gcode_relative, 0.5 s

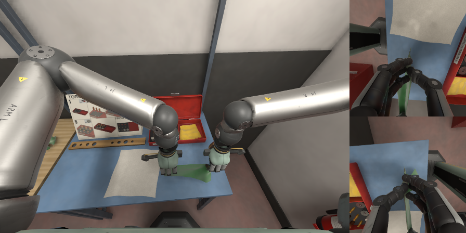R 353 -170 147, -2 -1 -100, -100 -7 2, 0, tips 0 -7 145, 23 -3 144, 0 9 148, -23 0 145. L 340 26 146, -2 0 -100, 100 8 -2, 0, tips 0 7 145, 23 1 145, 0 -9 148, -23 0 146. Base. Head 0 45. Camera 137 -1 672, 70 0 -71, 0 -100 0

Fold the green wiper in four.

T1 G91 G1 X-15.3 Y7.2 Z6.8 A0.1 B0.5 C0.2 S0.0
T2 G91 G1 X-15.5 Y6.7 Z6.3 A-0.1 B0.4 C0.0 S0.0
